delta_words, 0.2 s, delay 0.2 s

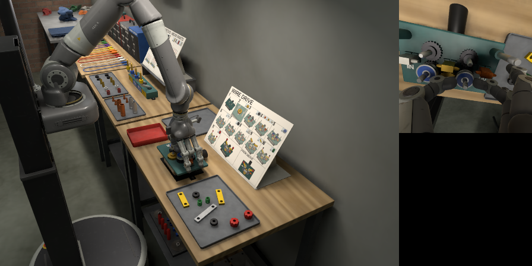R -69 771 1090, 0 100 -2, 59 -2 -81, 30, tips 0 -29 158, 30 95 176, 0 24 161, -30 95 176. Base. Camera 863, 0 52 85, 100 -1 0

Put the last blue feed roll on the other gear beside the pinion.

R right 1 up 1 tipaway 0 close 2t500499500i500500500m500501500r500500500 B500500500
